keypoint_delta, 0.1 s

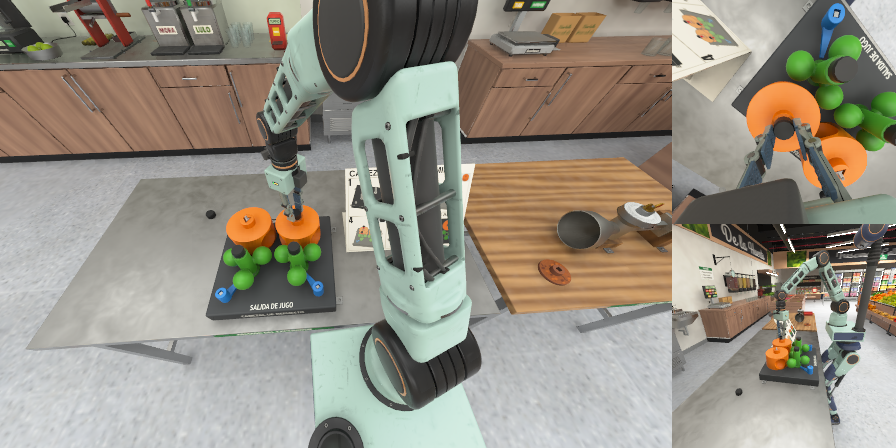R -129 530 456, -2 100 1, -47 0 -88, 33. Base. Camera 671, 0 80 61, 100 0 0

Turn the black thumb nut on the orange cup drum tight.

R501500500506500513494500487
